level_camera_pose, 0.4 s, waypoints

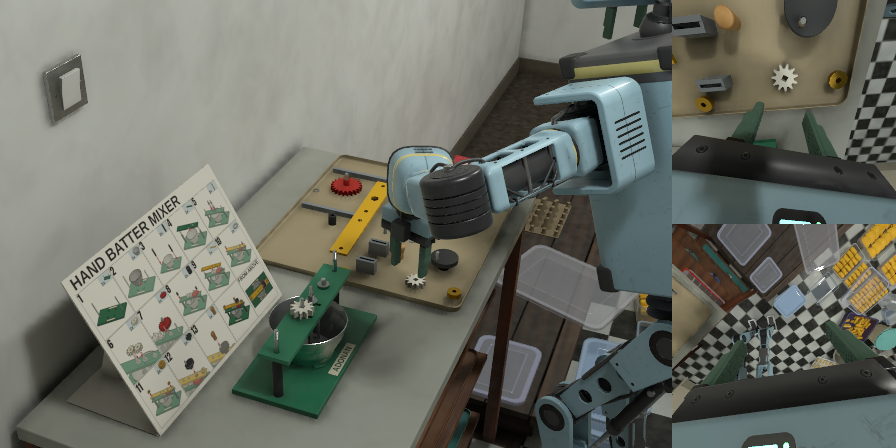R 676 721 2006, 0 100 0, 77 0 64, 110. L 148 993 1425, 0 100 -1, 75 -1 -66, 55. Base. Camera 1067, 0 53 85, 100 -1 0
R669680751500600500577500564110 L537748606500600499575499434055 B500500500

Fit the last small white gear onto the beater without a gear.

L541756614499600499567500426055
